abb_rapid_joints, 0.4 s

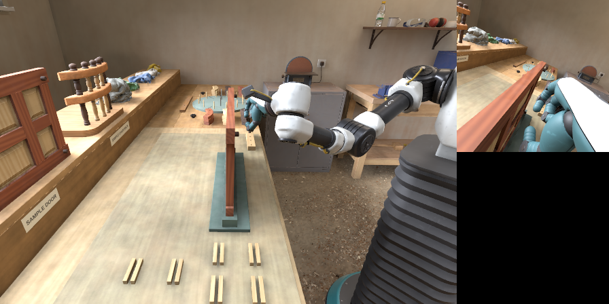R joints 62 11 52 -66 -111 92, 532 -487 329, 1 -53 -85, -55 -71 44, 13, tips 17 27 107, 17 67 108, 6 44 74, -9 40 66, -21 39 59. Torso joints 403. Base. Camera 1081 29 598, -61 -66 -44, -74 68 1
MoveAbsJ [61.9,10.9,52.4,-66.3,-111.0,91.7], vmax, fine, tool0;
g_MoveTo 13.1;
Set_thumb [17.1,26.9,106.7];
Set_index [17.4,66.6,108.0];
Set_middle [6.0,43.5,74.1];
Set_ring [-9.4,40.3,65.6];
Set_little [-21.2,38.6,59.1];
Set_torso [403.1];
Set_base [0.0,0.0,0.0];

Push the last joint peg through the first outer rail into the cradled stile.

MoveAbsJ [56.7,22.6,64.0,-60.5,-111.1,67.8], vmax, fine, tool0;
g_MoveTo 13.6;
Set_thumb [16.6,27.4,106.7];
Set_index [17.3,66.7,108.0];
Set_middle [5.7,43.7,73.4];
Set_ring [-9.5,40.4,65.5];
Set_little [-21.0,38.5,59.1];
